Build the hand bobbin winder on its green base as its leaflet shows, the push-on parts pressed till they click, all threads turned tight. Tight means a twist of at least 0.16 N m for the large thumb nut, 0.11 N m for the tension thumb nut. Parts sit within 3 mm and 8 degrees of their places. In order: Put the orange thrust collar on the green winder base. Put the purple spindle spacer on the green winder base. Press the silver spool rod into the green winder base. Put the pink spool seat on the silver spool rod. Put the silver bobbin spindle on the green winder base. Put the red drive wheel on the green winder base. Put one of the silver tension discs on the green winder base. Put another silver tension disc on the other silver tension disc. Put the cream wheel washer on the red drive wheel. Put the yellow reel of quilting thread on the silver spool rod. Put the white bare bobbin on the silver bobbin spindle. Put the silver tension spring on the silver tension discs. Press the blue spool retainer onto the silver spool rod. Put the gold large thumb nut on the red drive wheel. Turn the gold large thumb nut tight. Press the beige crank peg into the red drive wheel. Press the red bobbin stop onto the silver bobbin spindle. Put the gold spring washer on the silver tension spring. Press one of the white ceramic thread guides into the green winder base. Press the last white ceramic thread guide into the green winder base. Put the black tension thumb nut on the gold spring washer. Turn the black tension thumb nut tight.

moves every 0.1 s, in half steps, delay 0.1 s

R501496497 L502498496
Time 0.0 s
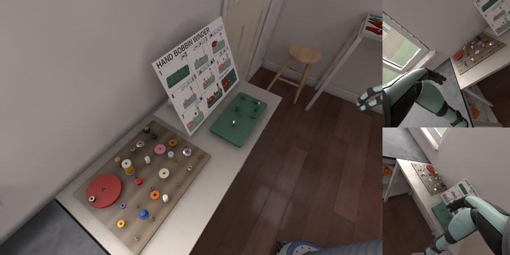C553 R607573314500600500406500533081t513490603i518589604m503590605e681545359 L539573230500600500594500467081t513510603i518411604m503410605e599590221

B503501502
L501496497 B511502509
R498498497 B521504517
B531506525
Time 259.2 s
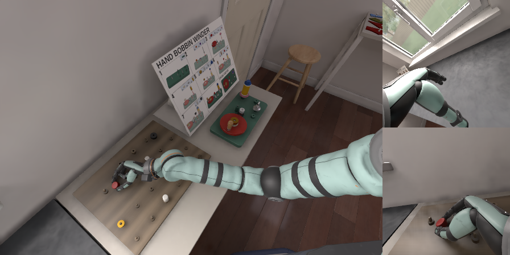C553 R447647302434552445436500577009t513523604i513553605m506538553e563627296 L472573170500600500600500507081t513510603i518411604m503410605e531590186

R503502501493500508500
hold
hold
Rt500506498i501494498
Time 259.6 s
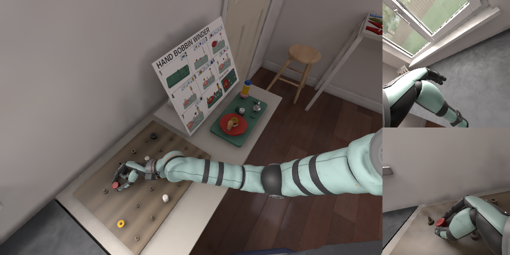C553 R447648302432547444436500577009t513523604i513553605m506538553e564627297 L472573170500600500600500507081t513510603i518411604m503410605e531590186

R501494497t500502500i500498500
R502492499t500499500i500501500
R502492499t500499500i500501500
R503486498t500498500i500502500
R503474498t500498500i500502500
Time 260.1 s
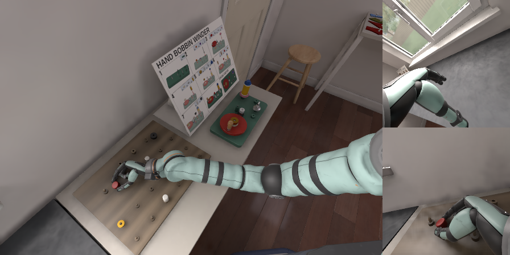C553 R447647302432547444436500577012t512522604i513555606m506538553e564627297 L472573170500600500600500507081t513510603i518411604m503410605e531590186

R502452499502498499500t500495500i500506500m500500501
R501436497505496497500t500497500m500499505
R501454497515492489500m500500505
R499480498525488483500m500500505
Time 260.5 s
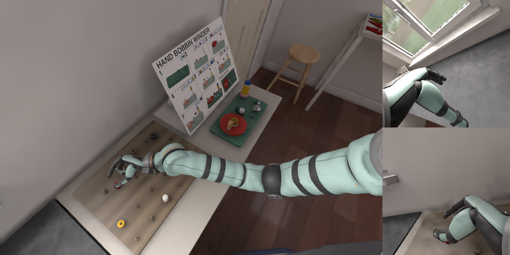C553 R447638302434550444434499575018t512518604i513560606m506537556e564627297 L472573170500600500600500507081t513510603i518411604m503410605e531590186

R499490498528484481500m499500505
R501492497526484480500
R500492496526484480500
R500492496527484479500i500499500m500500501
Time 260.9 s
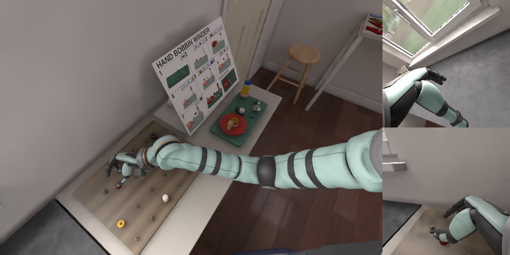C553 R447637302449570450426494567019t512518604i513561606m505537561e560624302 L472573170500600500600500507081t513510603i518411604m503410605e531590186

R500492496528484481500m500500501
R498492497528484481500
R498492497527484479500
R500492496527484479500
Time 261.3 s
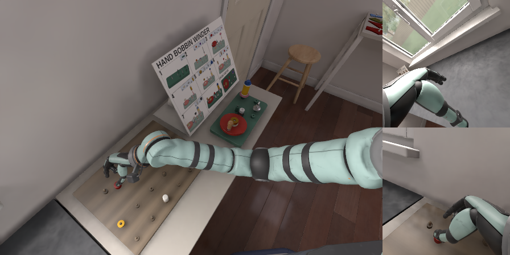C553 R446637302466586462417492555018t512518604i513561606m505536562e554620306 L472573170500600500600500507081t513510603i518411604m503410605e531590186

R500494496526484480500
R500494496526486480500
R500494493528484481500
R500492496528484481500
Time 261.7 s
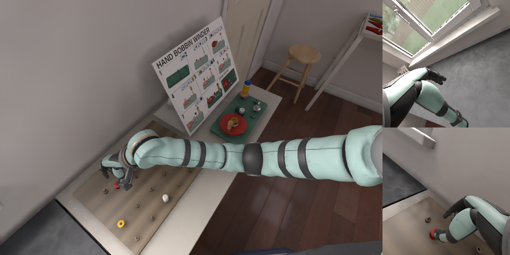C553 R447637302483596478410494543018t512518604i513561606m505536562e548615308 L472573170500600500600500507081t513510603i518411604m503410605e531590186

R500492496526486480500e468474505
R501496495524486481500
R500502496518490487500
R501510497511494491500
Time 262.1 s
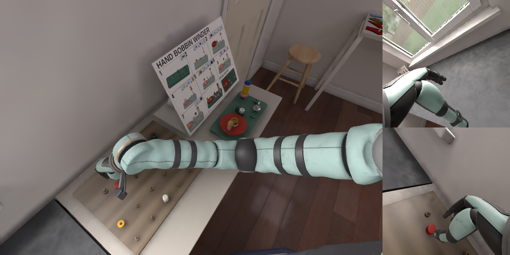C553 R447637302497600496405499532018t512518604i513561606m505536562e542611309 L472573170500600500600500507081t513510603i518411604m503410605e531590186

hold
hold
R502496496
hold
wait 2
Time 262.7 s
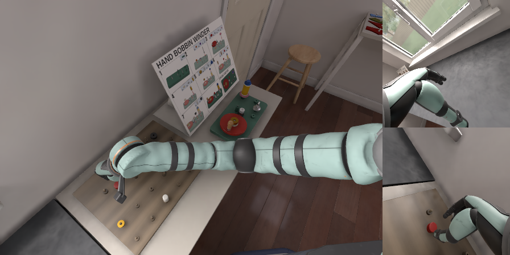C553 R447639302500600500405500531018t512518604i513561606m505536562e541610308 L472573170500600500600500507081t513510603i518411604m503410605e531590186

R502496499t500499500i500501500m500500501
Rt500494501i501508501m500501510
Rt500484502i502518501m499511529
Rt501476499i504521499m499537539
Rt501479498i505518498m501548531
Ri505512498m501537513
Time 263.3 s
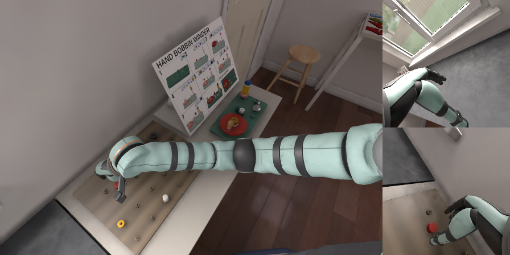C553 R447639302500600500405500531047t512503606i515577607m504548592e541610308 L472573170500600500600500507081t513510603i518411604m503410605e531590186

Rm501522501
Rt500497499
hold
hold
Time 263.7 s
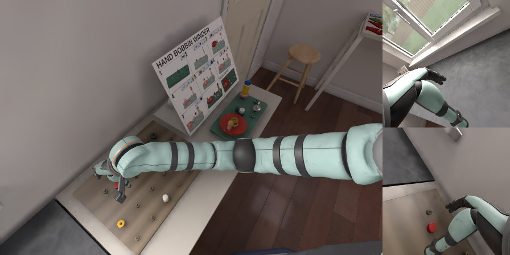C553 R447639302500600500405500531081t513490603i519588605m505588605e541610308 L472573170500600500600500507081t513510603i518411604m503410605e531590186

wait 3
Rt500511501i500494500m500493500
R502498499t500517501i500489500m500488500
R502500499t500516501i500488500m500487500
Rt500514501i501489500m500487501
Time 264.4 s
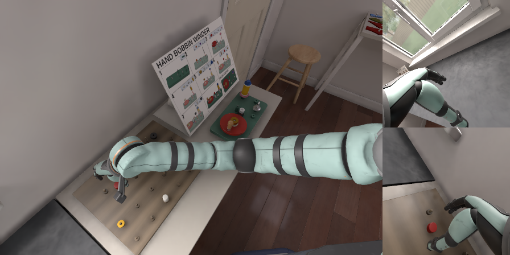C553 R447639302500600500405500531065t513502604i519578605m505580605e541610308 L472573170500600500600500507081t513510603i518411604m503410605e531590186

R502498496t500513500i501487500m500488500
R502498496t500511500i500488500m500488500
R503498498t500499500i500499500m500497500
R502500499t500504500i500498500m500497500
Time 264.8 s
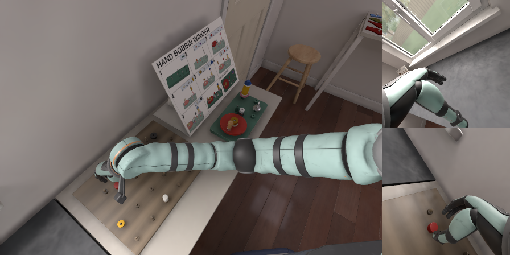C553 R447639302500600500405500531037t513516605i520564605m505566605e541610308 L472573170500600500600500507081t513510603i518411604m503410605e531590186

Rt499500500i500497500m500498500
R503498498t500504500i500495500m500495500
R503498498i500499500m500498500
R502498499t501508498i499497499m500496499
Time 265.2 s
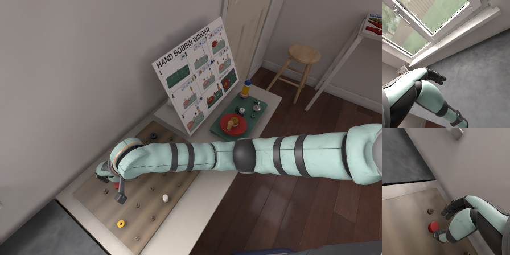C553 R447640302500600500405500531033t513517605i520562605m505562605e541610308 L472573170500600500600500507081t513510603i518411604m503410605e531590186

R502498499t500501500i500499500m500499500
R502498499t500505499i500496499m500497499
R503500498t500497500i500499500m501500500
R503502498t500498500
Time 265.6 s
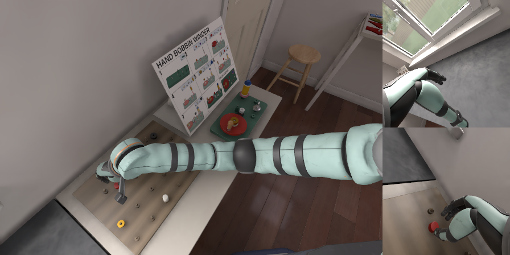C553 R447641302500600500405500531026t513521604i520559605m505560605e541610308 L472573170500600500600500507081t513510603i518411604m503410605e531590186

R501512497i500501501
R501524497
R503526498
R503522498
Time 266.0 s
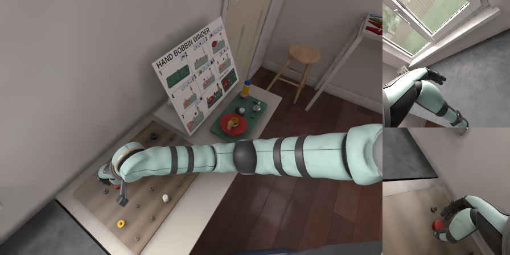C553 R447645301500600500405500531029t513519604i520560606m506560605e541611307 L472573170500600500600500507081t513510603i518411604m503410605e531590186

R503510498
hold
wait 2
R502496499t500504501i500494500m500495501
Rm500490501
